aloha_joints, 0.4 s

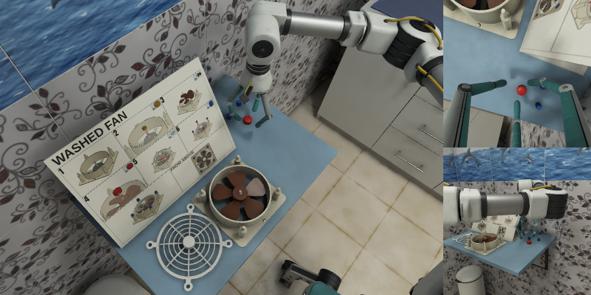R joints 86 51 -78 84 -96 95 -127, 588 -265 55, -1 0 -100, 94 -35 -1, 54, tips 0 -33 199, 29 16 199, -29 17 199. Torso joints 313. Base. Camera 347 270 829, 28 -44 -85, -83 -56 2
[1.501, 0.884, -1.369, 1.465, -1.667, 1.664, -2.216, 0.31, 0.000, -0.033, 0.199, 0.029, 0.016, 0.199, -0.029, 0.017, 0.199, 0.313, 0.000, 0.000, 0.000]

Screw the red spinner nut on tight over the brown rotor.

[1.476, 0.885, -1.377, 1.404, -1.689, 1.620, -2.376, 0.31, 0.000, -0.033, 0.199, 0.028, 0.016, 0.199, -0.028, 0.016, 0.199, 0.313, 0.000, 0.000, 0.000]
